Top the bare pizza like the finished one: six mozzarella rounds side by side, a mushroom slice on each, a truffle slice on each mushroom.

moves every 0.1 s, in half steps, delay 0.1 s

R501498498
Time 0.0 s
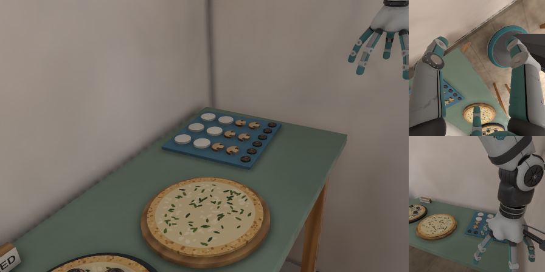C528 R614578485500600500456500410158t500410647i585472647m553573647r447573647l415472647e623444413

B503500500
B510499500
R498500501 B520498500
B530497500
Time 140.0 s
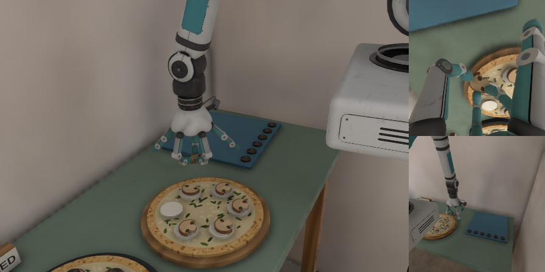C528 R484625447500600500495500400030t500476633i608465633m513518633r487518633l391465632e522469429

R464512406
R464516408500502500500
R470522421500504500500
R477526438
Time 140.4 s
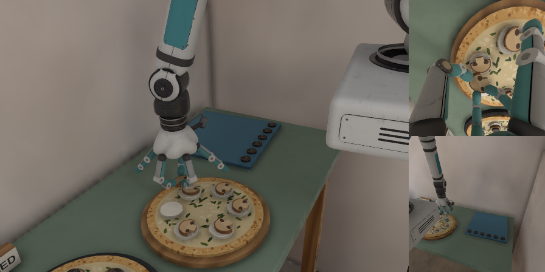C528 R475628424501600501493501400030t500476633i608465633m513518633r487518633l391465632e514473414

R485528461499502502500
R492526477499502502500
R499520488
R501514496
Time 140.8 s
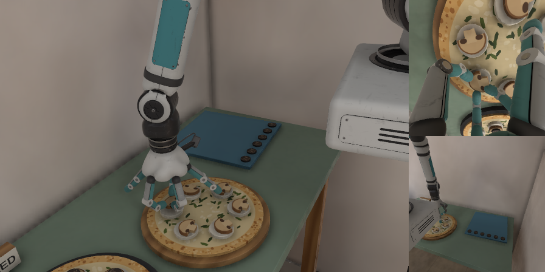C528 R472634416500600500491500400030t500476633i608465633m513518633r487518633l391465632e511477411

R502508499
R502506501500502500500
hold
hold
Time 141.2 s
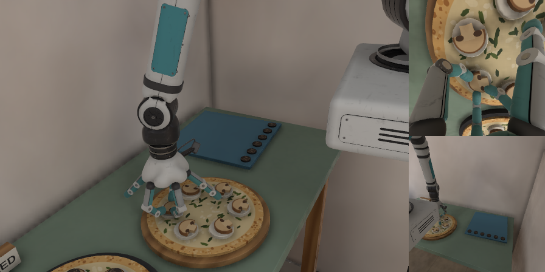C528 R472637415500600500490500400030t500476633i608465633m513518633r487518632l391465632e510479410

hold
R502498501i501500499l499499499
R502496501t500497500i502500498m502503500r498503500l498499498
R502492501t500493500i504499496m505506500r495507500l497499497
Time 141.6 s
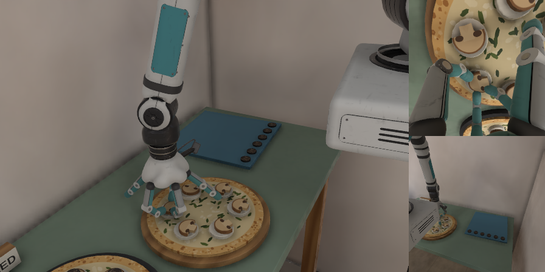C528 R472636415500600500490500400030t500476632i608465633m513518633r487518632l390465632e510479410

R502486501t500493500i504499496m505507500r495507500l497499497
R507474504500510500500l497499497
R514464513500522500500
R528460532500528500500
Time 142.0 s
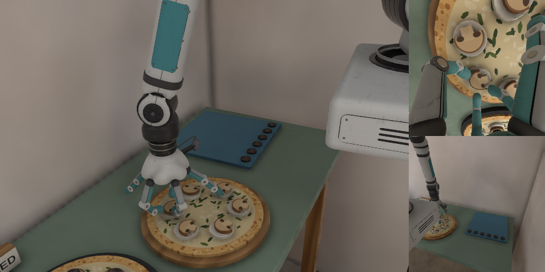C528 R472633416500600500485500401046t500468632i612464629m518525633r482525632l389464631e513475411

R545464550500532500500
R558472565500534500500
R567480575500534500500
R570488580500532500500
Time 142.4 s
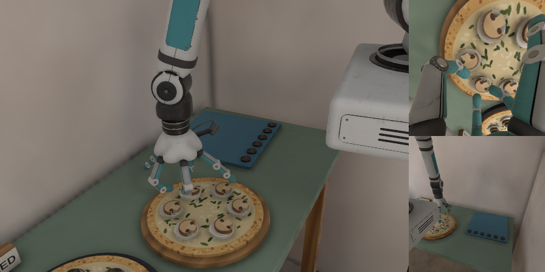C528 R482626428500600500461500408047t500468632i613464629m519526633r481525632l389464631e520468420

R570492580500532500500
R570496580500534500500
R570498580500534500500
R570502578500534500500
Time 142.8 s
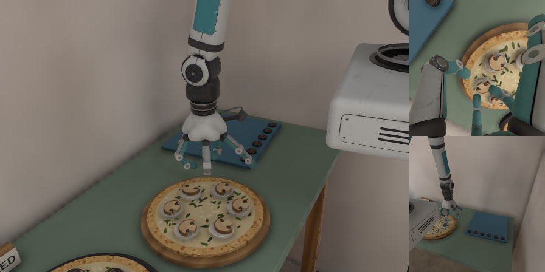C528 R495625443500600500442499419047t500468632i613464629m519526633r481525632l389464631e525465429

R570504578502534499500
R570508580502534499500
R569512576499532498500
R560518566499532498500
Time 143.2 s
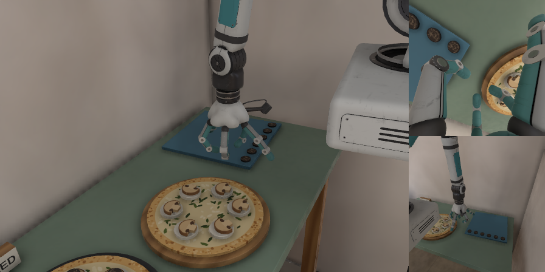C528 R510626460499600500423499436047t500468632i613464629m519526633r481525632l389464631e534465442

R546524554502532499500
R530528533502528499500
R517526518502522499500
R508518508502514499500
